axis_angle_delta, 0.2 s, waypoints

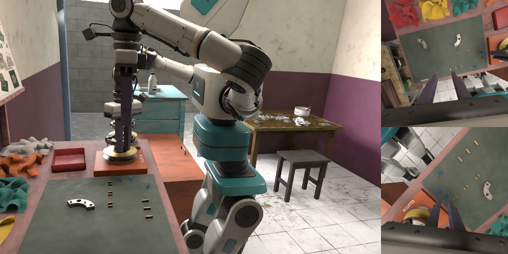R 424 91 990, 1 0 -100, 75 66 1, 22. L 406 371 1177, 0 0 -100, 0 -100 0, 44. Base. Camera 390 1071 1368, -20 -94 -29, -98 19 7

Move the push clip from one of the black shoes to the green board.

right position: -0.9 -4.0 2.8; rotation: -0.04 0.05 1.00 8.7
left position: 0.0 0.0 0.0
base: 0.0 0.0 0.0
